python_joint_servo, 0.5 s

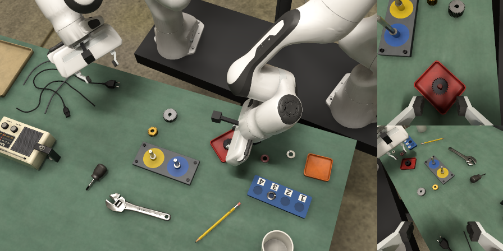R joints -19 -35 6 155 50 62 86, 442 -338 234, 27 59 -76, 84 -53 -12, 80. L joints 17 -6 24 153 70 23 77, 406 69 78, 8 -50 -86, -99 -16 0, 47. Camera 856 296 1158, -35 -30 -89, -47 88 -11
right.servo_j([-0.325, -0.609, 0.111, 2.707, 0.880, 1.079, 1.496])
right.gripper.move(0.080)
left.servo_j([0.296, -0.101, 0.421, 2.662, 1.220, 0.394, 1.344])
left.gripper.move(0.047)

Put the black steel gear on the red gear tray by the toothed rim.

right.servo_j([-0.325, -0.610, 0.113, 2.708, 0.881, 1.078, 1.497])
left.servo_j([0.251, -0.292, 0.376, 2.731, 1.077, 0.541, 1.453])
left.gripper.move(0.080)
